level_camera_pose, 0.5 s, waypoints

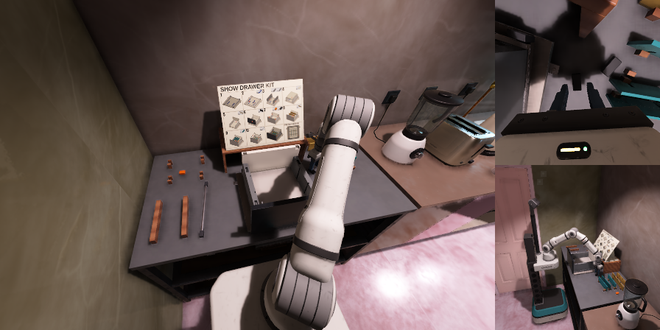R 352 686 665, -1 100 0, 82 0 58, 36. Base. Camera 739, 0 71 70, 100 0 0
R588672416499600500582500558036 B500500500

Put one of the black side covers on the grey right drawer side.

R588679416499600500582500558036
